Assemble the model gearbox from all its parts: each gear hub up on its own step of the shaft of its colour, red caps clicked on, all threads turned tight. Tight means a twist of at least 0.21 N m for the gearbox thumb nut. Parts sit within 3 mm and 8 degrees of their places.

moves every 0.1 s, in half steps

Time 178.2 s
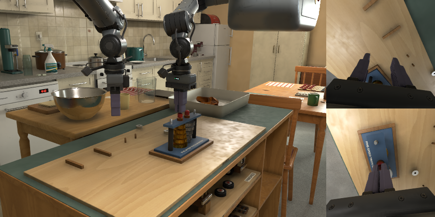C514 R516570500500600500419500558000e533470564 L462568486500600500484500599049e449471420

hold
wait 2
R500502500
R500506500
R500510500
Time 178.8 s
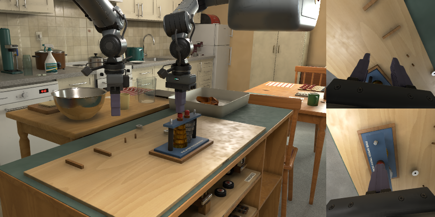C514 R516570500500600500419500559000e533470564 L462568486500600500484500599049e449471420

R500514500
R500516500
R500522500
R500524500
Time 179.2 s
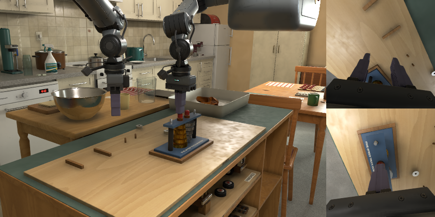C514 R516571500500600500419500558000e533471564 L462568486500600500484500599049e449471420

R500526500
hold
R500524500
R500518500
R500510500
R500502500
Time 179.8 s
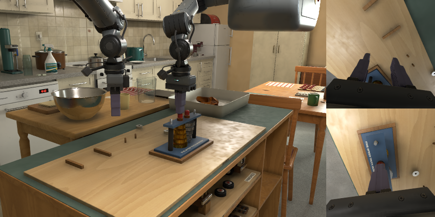C514 R516571500500600500419500558000e533471564 L462568486500600500484500599049e449471420

R500494500499500502528
R500492500
R500496500500500500500
hold
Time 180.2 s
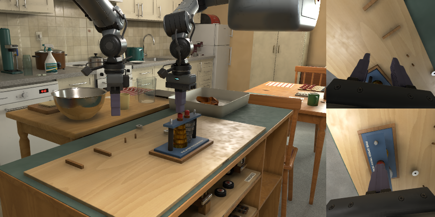C514 R516570500500600500419500558000e533470565 L462568486500600500484500599049e449471420

hold
hold
hold
hold
hold
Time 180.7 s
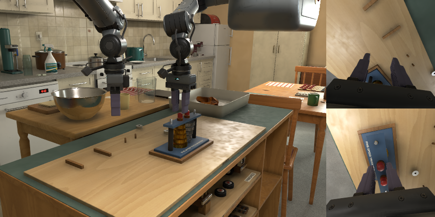C514 R516570500500600500419500558028e533470564 L462568486500600500484500599049e449471420

R500508500
R500516500
R500518500
R500516500
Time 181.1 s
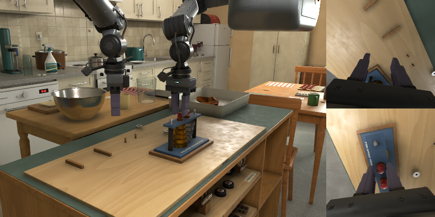C514 R516574500500600500419500558028e533472564 L462568486500600500484500599049e449471420

R500510500
hold
hold
R500500500500500500479
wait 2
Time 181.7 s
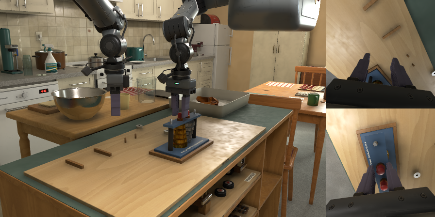C514 R516574500500600500419500558021e533473564 L462568486500600500484500599049e449471420

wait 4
R500498500
R500496500
hold
hold
R498496499500500500510
R498496499500500500509
hold
hold
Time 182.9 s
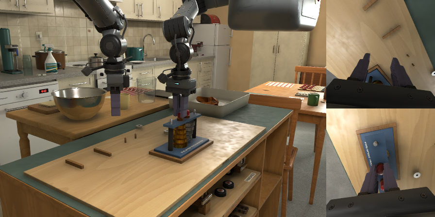C514 R516574500500600500419500558017e533473564 L462568486500600500484500599049e449471420

hold
hold
R501496505
R503486511
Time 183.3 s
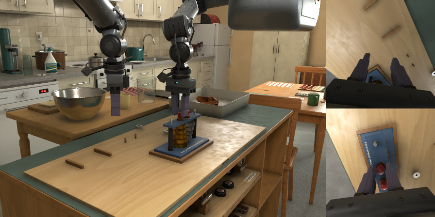C514 R516573501500600500419500558026e533472564 L462568486500600500484500599049e449471420

R504480528500498500522
R507480555500496500500
R510486582500494500500 L503502506500498500500
R514492599500492500500 L510506515500494500500
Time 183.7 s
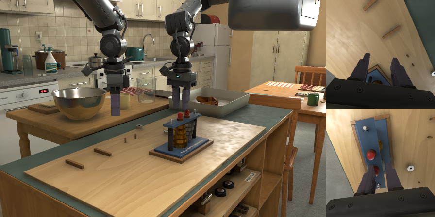C514 R518569512500600500417500556033e540468574 L462568486500600500483500599049e449471420

R516496607500492500500 L519512527500490500500
R514500610501492498500 L528518539500486500500
R514500610501492498500 L535522551500482500500e509518561
R514500608500492500500 L541524556500480500500e512518567
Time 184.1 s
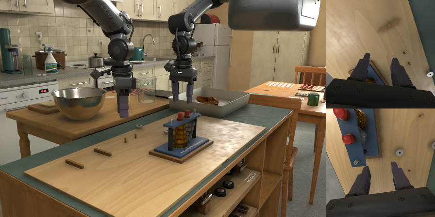C514 R521569536500600500414500551048e556463589 L468572494500600500473500596049e450475430

R514498608500492500500 L542524559500478500500
R516498607500492500500e573480538 L541526556500478500500
R514498608500492500500e570480531 L541524556500478500500
R515500609500492500500e568486526 L540524558500480500500
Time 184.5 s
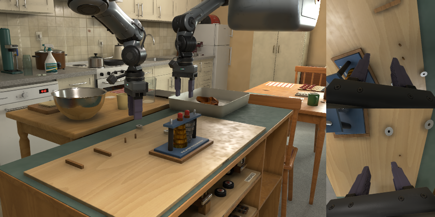C514 R524569560500600500411500545048e573459598 L478578507501600500457501590049e455480444

R514500608500492500500e571502525 L540524558500480500500
R514498608500490500500e569512521 L540524558500478500500
R515498606500492500500e556504514 L540526558500478500500
R515500601502492501500e541494510 L543526557500478500500
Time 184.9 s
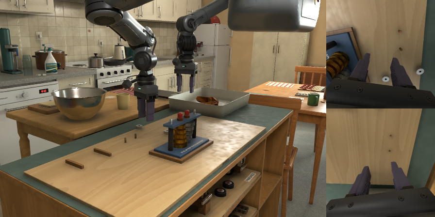C514 R528568584500600499408501539048e587460603 L487584520501600499443501582049e462486458

R511498585502492501500 L543524557502480501500
R505500559 L540524558502480501500
R505504531 L540528554499478502500
L540524558500478500500
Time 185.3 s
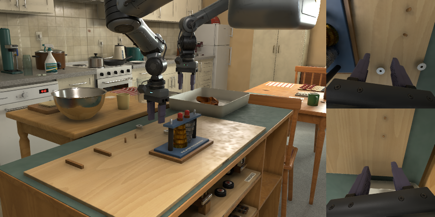C514 R530569597500600500407500536048e592459603 L495588531501600499432501573049e473491470

R501498503 L538522557500480500500
L537522552500482500500
L532518544502484501500
L521512531502488501500
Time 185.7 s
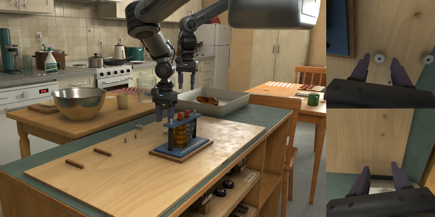C514 R530568598500600500407500536048e592459603 L504594544501600499420501561049e486495481

L510508518500494500500
L505504507500498500500
hold
hold
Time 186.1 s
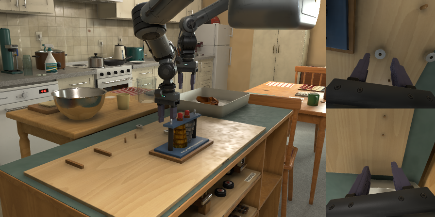C514 R530568598500600500407500536048e592459603 L506595547500600499419501558049e490495483

hold
L500506500
L500516500
L500528500
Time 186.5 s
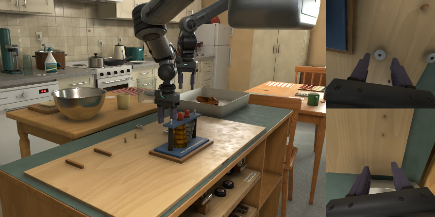C514 R530568598500600500407500536048e592459603 L506596547500600500419501558049e490496483

L501536498
L503538499
L500532500
L500522500
